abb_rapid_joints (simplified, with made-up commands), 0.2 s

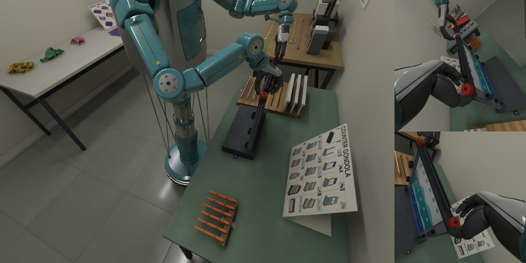R joints 40 30 -46 104 39 -74 16, 480 -116 1160, 0 -2 -100, 84 55 -1, 38, tips 15 20 125, 24 73 125, 6 73 125. L joints 42 38 -36 86 78 -78 -47, 480 213 1159, 0 2 -100, -30 96 2, 38, tips 15 -20 125, 23 -73 125, 6 -74 126. Torso joints 577. Base. Camera 501 -772 1600, -31 60 -74, 91 41 -5
T_ROB_R: MoveAbsJ [40.1,30.2,-45.8,104.4,39.2,-74.3,16.4], v10, fine, tool0;
T_ROB_R: g_MoveTo 38.5;
T_ROB_R: Set_thumb [14.7,19.8,124.5];
T_ROB_R: Set_index [23.9,73.2,125.3];
T_ROB_R: Set_middle [6.2,73.4,125.2];
T_ROB_L: MoveAbsJ [42.5,38.0,-36.2,86.1,77.7,-77.9,-47.0], v10, fine, tool0;
T_ROB_L: g_MoveTo 38.0;
T_ROB_L: Set_thumb [15.2,-20.4,124.6];
T_ROB_L: Set_index [23.4,-73.0,125.4];
T_ROB_L: Set_middle [6.0,-73.7,125.6];
Set_torso [577.1];
Set_base [0.0,0.0,0.0];

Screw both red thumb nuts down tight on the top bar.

T_ROB_R: MoveAbsJ [45.9,31.9,-47.4,93.3,65.4,-69.2,-19.9], v300, fine, tool0;
T_ROB_R: g_MoveTo 38.9;
T_ROB_R: Set_thumb [14.9,20.0,124.7];
T_ROB_R: Set_index [23.8,73.1,125.3];
T_ROB_R: Set_middle [6.1,74.2,125.5];
T_ROB_L: MoveAbsJ [35.4,41.1,-34.3,99.6,59.7,-69.6,-12.0], v300, fine, tool0;
T_ROB_L: Set_thumb [15.3,-19.8,124.6];
T_ROB_L: Set_index [23.5,-72.9,125.4];
T_ROB_L: Set_middle [6.0,-73.4,125.5];
Set_base [0.0,-0.1,0.0];
